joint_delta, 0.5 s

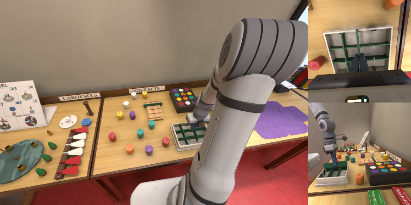R joints 24 16 135 4 25 -30, 402 -146 86, 8 0 -100, 2 -100 0, 3. Torso joints 489. Base. Camera 5 139 705, 71 -10 -69, -14 -99 0

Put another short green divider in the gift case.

R503512509504480493497 B500500500
